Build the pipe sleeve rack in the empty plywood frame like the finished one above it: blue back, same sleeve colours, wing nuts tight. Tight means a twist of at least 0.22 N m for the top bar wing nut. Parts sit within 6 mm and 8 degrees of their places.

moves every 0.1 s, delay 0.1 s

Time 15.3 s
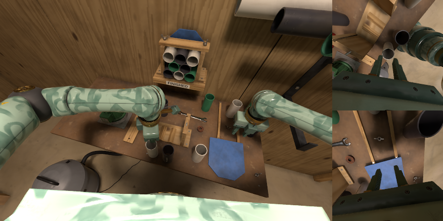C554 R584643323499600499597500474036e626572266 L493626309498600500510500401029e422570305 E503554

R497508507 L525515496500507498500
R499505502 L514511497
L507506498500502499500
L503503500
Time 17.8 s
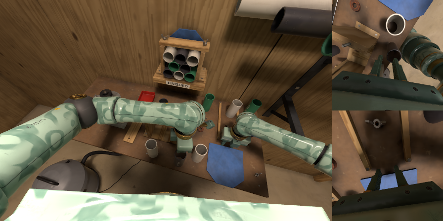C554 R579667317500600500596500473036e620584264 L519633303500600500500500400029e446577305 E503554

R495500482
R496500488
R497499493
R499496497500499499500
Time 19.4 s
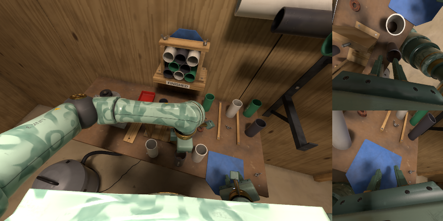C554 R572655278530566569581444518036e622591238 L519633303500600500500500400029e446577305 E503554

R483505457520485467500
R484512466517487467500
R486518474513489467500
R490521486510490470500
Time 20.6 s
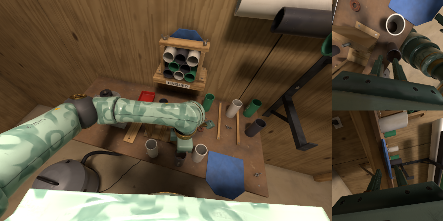C554 R562667258527500596500400500036e591611219 L519633303500600500500500400029e446577305 E503554

L500507500
L500515500
L500522500e500516490
L500525500e500518488
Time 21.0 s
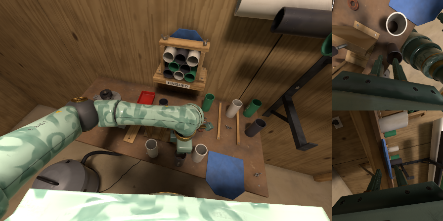C554 R562667258527500596500400500036e591611219 L519638303500600500500500400029e446579304 E503554

L499522500
L500516500501500500471
L500508500
hold
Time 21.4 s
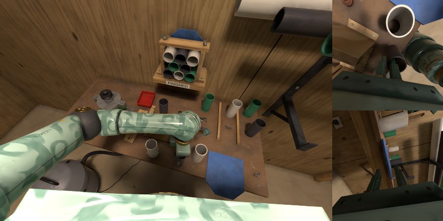C554 R562667258527500596500400500036e591611219 L519646303500600500500500400005e446585300 E503554

hold
hold
L499498499
L496494498
L486488495499500499500
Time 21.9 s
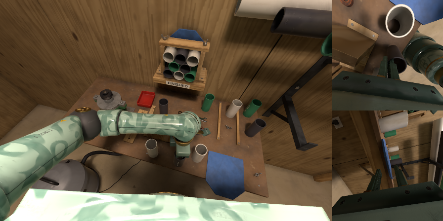C554 R562667258527500596500400500036e591611219 L518646303500600500500500400005e446585300 E503554

L474485490497500499500
L459486485496500499500
L447487483495500500500
L441487487495500500500
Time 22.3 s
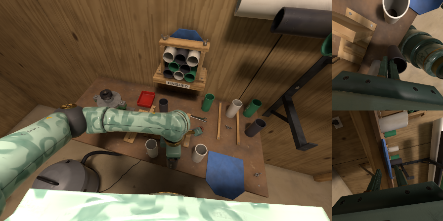C554 R562667258527500596500400500036e591611219 L508641299502600498500498400005e434582301 E503554

L439486495496500500500e439487486
L441485507
L444484519500500501500
L448485533502500501500
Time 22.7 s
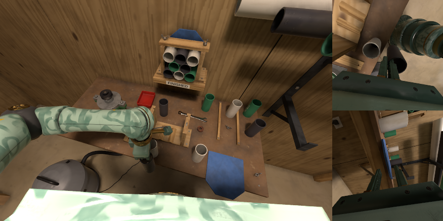C554 R562667258527500596500400500036e591611219 L483635297502600493499493400005e409577296 E503554

L454487543504500501500
L459489548504500501500
L462491549504500502500
L466492544
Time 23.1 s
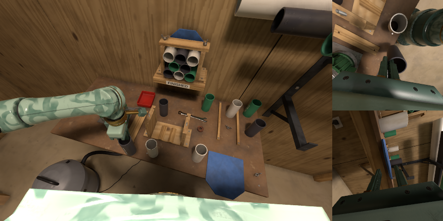C554 R562667258527500596500400500036e591611219 L462629314501600497499497400005e394567289 E503554

L469493537502500501500
L472493528
L477494519
L484496511501500500500
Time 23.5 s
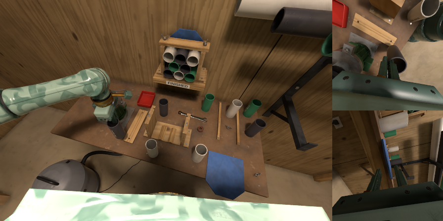C554 R562667258527500596500400500036e591611219 L448626330500600499499499400005e390563287 E503554

L492498506
L496499503
hold
hold
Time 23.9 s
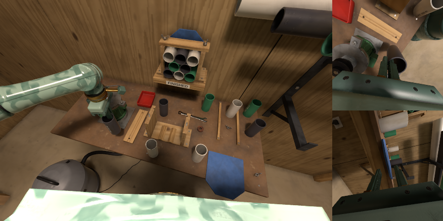C554 R562667258527500596500400500036e591611219 L443625333500600500499500400005e388562286 E503554

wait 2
R501499503 L500499500
R502499508
R504499514
R506499517
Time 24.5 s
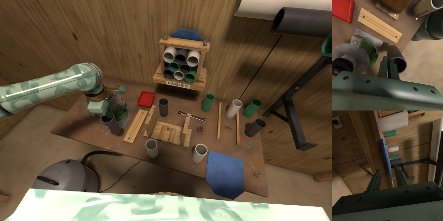C554 R562667259527500596500400500036e592611221 L443625333500600500499500400005e388562286 E503554

R506499518
R506500518
R505500515
R503499510500500500464
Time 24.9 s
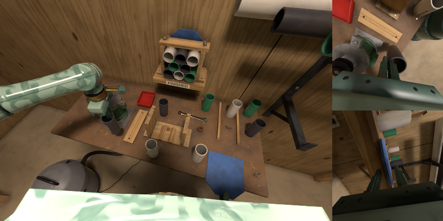C554 R565667267527500596500400500036e594610226 L443625333500600500499500400005e388562286 E503554

R501499505
R500500501
R500500500
hold
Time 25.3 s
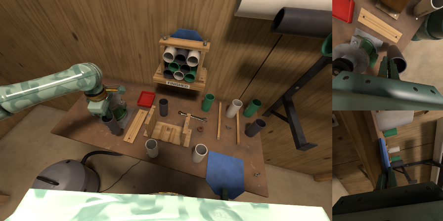C554 R565667270527500596500400500006e595610228 L443625333500600500499500400005e388562286 E503554

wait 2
R500497500
R500492500
R501482502500501503500
R503472505500501506500
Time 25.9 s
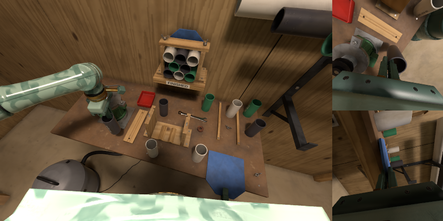C554 R565664270527501596501400501006e597610228 L443625333500600500499500400005e388562286 E503554

R506462513500500511500
R507455522499499515500
R504454533498498518500e535475529
R499456542497497518500e530474536
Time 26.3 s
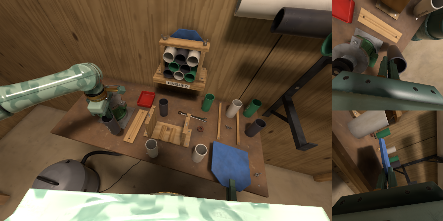C554 R568648278526510596520402504006e610602232 L443625333500600500499500400005e388562286 E503554

R492460548495497516500e522475537
R484463551493496514500e515476538
R476466551491494511500e507480538
R471468549489494508500e501484538
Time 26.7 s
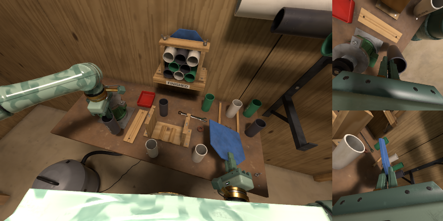C554 R563631298517525595541410516006e620591248 L443625333500600500499500400005e388562286 E503554

R466469547487494505500e494488539
R463470545486493503500e487491540
R461470539485494502500e480494540
R459469534483494501500e472497541
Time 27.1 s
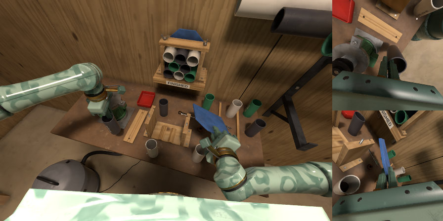C554 R547618318506546589544419539006e618585265 L443625333500600500499500400004e388562286 E503554

R458469528482494499500e464498541
R458469524481495498500e456498541
R457468519481495497500e449495541
R458470513481495497500e446488539
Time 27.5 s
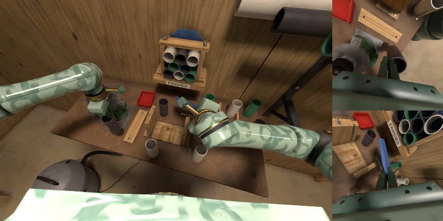C554 R529605330501569573538433563006e602584283 L443625333500600500499500400004e388562286 E503554

R458471510480496496500e450468543
R460474507479496496500e459445544
R467482502478496495500e467442535
R474490499479497496500
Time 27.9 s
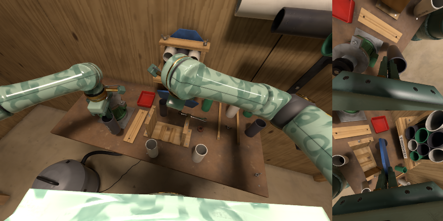C554 R512593335503588548529453583006e581570301 L443625333500600500499500400004e388562286 E503554

R484496498484499497500
R492500497490500498500
R497501498495499499500
R499501499498499500500
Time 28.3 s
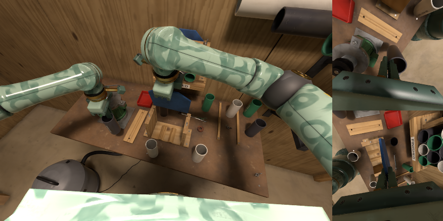C554 R505591334507596528526471592006e571558307 L443625333500600500499500400004e388562286 E503554

R500501499499500500500
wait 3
R500499500
hold
hold
